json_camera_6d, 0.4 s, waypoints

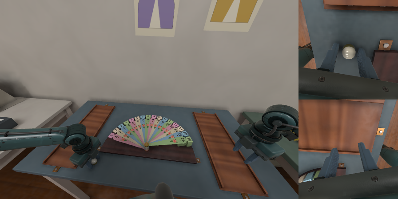R 378 224 405, 0 83 56, 18 55 -81, 40. L -271 302 487, 0 83 56, 32 -53 79, 38. Base. Camera 537, 0 -83 -56
{"right": {"position": [0.378, 0.224, 0.405], "rotation": [0.983, -0.103, 0.151, 0.182, 0.552, -0.814], "gripper": 0.040}, "left": {"position": [-0.271, 0.302, 0.487], "rotation": [-0.949, -0.175, 0.264, 0.317, -0.532, 0.786], "gripper": 0.038}, "base": [0.000, 0.000, 0.000]}

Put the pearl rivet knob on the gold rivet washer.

{"right": {"position": [0.381, 0.224, 0.404], "rotation": [0.983, -0.105, 0.148, 0.182, 0.550, -0.815], "gripper": 0.040}, "left": {"position": [-0.271, 0.302, 0.487], "rotation": [-0.948, -0.176, 0.264, 0.317, -0.531, 0.786], "gripper": 0.000}, "base": [0.000, 0.000, 0.000]}
